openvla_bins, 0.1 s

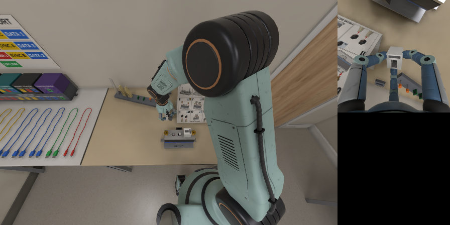R -8 13 718, 15 46 87, -98 -4 19, 36, tips 0 -24 146, 25 15 146, -22 13 146. Base. Head 0 58. Camera 705, 0 -53 -85

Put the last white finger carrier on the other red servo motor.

128 123 118 125 138 155 38 128 128 128 128 128 128 129 128 128 128 128 128 128 128
